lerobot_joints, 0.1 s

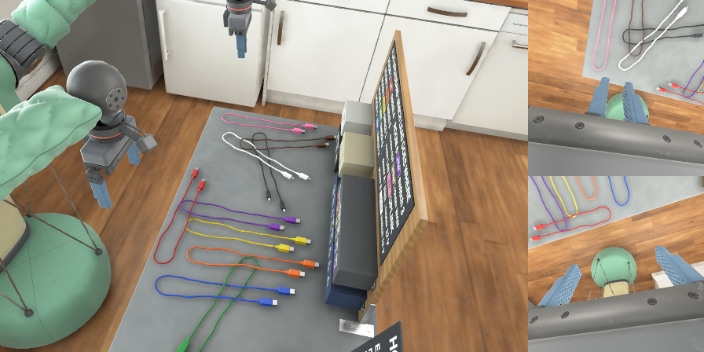R joints 119 48 -94 118 -65 97 -110, 619 -167 308, 0 0 -100, 0 -100 0, 110. L joints 141 60 -126 107 111 -88 46, 709 404 299, 9 1 -100, 10 -99 0, 22. Torso joints 452. Camera 968 -635 902, -10 68 -72, 97 23 8
{"right_j1.pos": 118.7, "right_j2.pos": 48.3, "right_j3.pos": -93.6, "right_j4.pos": 117.6, "right_j5.pos": -65.1, "right_j6.pos": 96.8, "right_j7.pos": -109.7, "right_grip.pos": 100, "left_j1.pos": 140.7, "left_j2.pos": 59.8, "left_j3.pos": -126.5, "left_j4.pos": 107.1, "left_j5.pos": 110.7, "left_j6.pos": -88.1, "left_j7.pos": 45.8, "left_grip.pos": 20, "t1.pos": 452.0}

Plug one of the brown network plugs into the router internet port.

{"right_j1.pos": 118.7, "right_j2.pos": 48.2, "right_j3.pos": -93.6, "right_j4.pos": 117.6, "right_j5.pos": -65.1, "right_j6.pos": 96.8, "right_j7.pos": -109.7, "right_grip.pos": 100, "left_j1.pos": 134.7, "left_j2.pos": 58.4, "left_j3.pos": -123.8, "left_j4.pos": 104.8, "left_j5.pos": 105.4, "left_j6.pos": -84.0, "left_j7.pos": 49.0, "left_grip.pos": 20, "t1.pos": 452.3}
